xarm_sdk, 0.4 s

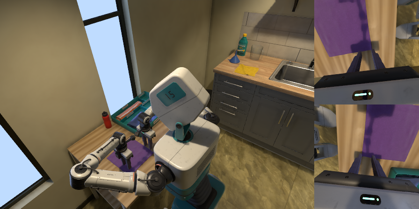R 383 -33 92, 0 0 -100, 100 0 0, 38. L 382 165 93, 0 -1 -100, -100 0 0, 38. Base. Camera -289 524 1132, 55 -56 -62, -75 -66 -7
right.set_servo_cartesian([383.1, -33.2, 92.5, -180.0, -0.2, 90.1])
right.set_gripper_position(252)
left.set_servo_cartesian([381.7, 165.1, 92.8, 179.8, -0.3, -89.7])
left.set_gripper_position(255)
base.move(0.0, 0.0, 0.0)

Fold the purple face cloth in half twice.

right.set_servo_cartesian([405.3, -33.5, 97.3, -180.1, -0.1, 90.1])
left.set_servo_cartesian([404.6, 165.6, 97.0, 179.9, -0.2, -89.7])
